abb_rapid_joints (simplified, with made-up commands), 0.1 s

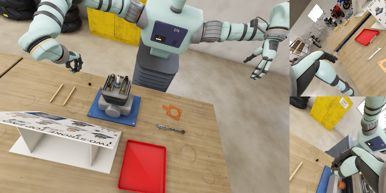R joints 109 72 -109 69 -100 141 -23, 477 -385 220, 0 0 -100, -95 30 0, 5, tips 13 30 104, 21 49 106, 6 47 105. L joints 137 112 -89 127 -111 101 -167, 391 329 397, 0 0 -100, -100 0 0, 81, tips 13 10 103, 18 -89 104, 3 -90 105. Torso joints 209. Base. Camera 868 -107 665, -60 8 -79, -14 97 20
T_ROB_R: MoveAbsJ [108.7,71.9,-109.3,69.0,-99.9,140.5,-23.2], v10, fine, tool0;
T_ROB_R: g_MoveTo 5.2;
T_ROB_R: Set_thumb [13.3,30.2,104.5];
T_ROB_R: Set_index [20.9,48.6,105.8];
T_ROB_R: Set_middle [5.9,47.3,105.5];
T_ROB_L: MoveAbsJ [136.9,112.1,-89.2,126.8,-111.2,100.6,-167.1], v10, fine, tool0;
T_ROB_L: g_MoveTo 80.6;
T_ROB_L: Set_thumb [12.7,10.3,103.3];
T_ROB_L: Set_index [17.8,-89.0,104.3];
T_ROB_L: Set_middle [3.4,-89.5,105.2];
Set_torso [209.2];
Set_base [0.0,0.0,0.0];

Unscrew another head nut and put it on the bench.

T_ROB_R: MoveAbsJ [95.3,77.1,-96.1,70.1,-86.3,124.4,8.3], v600, fine, tool0;
T_ROB_R: g_MoveTo 0.0;
T_ROB_R: Set_thumb [13.7,39.9,101.1];
T_ROB_R: Set_index [19.2,42.9,104.0];
T_ROB_R: Set_middle [5.5,41.3,102.5];
T_ROB_L: MoveAbsJ [136.9,112.1,-89.2,126.8,-111.2,100.7,-167.2], v10, fine, tool0;
